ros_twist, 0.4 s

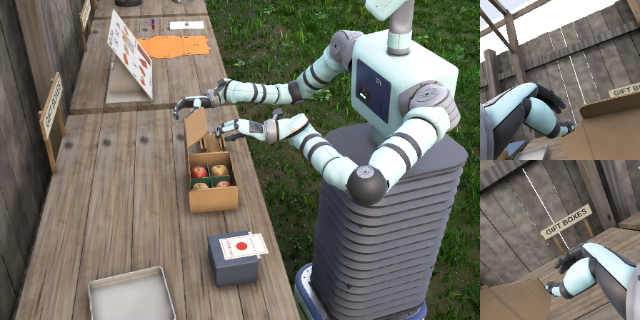R 608 -297 178, 62 74 -25, 77 -64 0, 26, tips 13 20 104, 18 59 105, 4 58 105. L 560 12 272, 67 -48 -57, -72 -22 -66, 26, tips 12 -20 105, 17 -58 105, 3 -59 106. Base. Camera 904 1167 1008, -27 -78 -56, -95 32 1

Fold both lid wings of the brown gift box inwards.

right_twist: {linear: {x: 0.000, y: 0.001, z: 0.001}, angular: {x: 0.00, y: 0.00, z: 0.00}}
right_gripper: {position: 0.026}
right_thumb: {thumb_x: 0.000, thumb_y: 0.000, thumb_z: 0.000}
right_index: {index_x: 0.000, index_y: 0.000, index_z: 0.000}
right_middle: {middle_x: 0.000, middle_y: 0.000, middle_z: 0.000}
left_twist: {linear: {x: 0.067, y: 0.068, z: -0.050}, angular: {x: -0.61, y: 0.36, z: -0.12}}
left_gripper: {position: 0.027}
left_thumb: {thumb_x: 0.000, thumb_y: 0.000, thumb_z: 0.000}
left_index: {index_x: 0.000, index_y: 0.000, index_z: 0.000}
left_middle: {middle_x: 0.000, middle_y: 0.000, middle_z: 0.000}
cmd_vel: {linear: {x: 0.000, y: 0.000}, angular: {z: 0.000}}
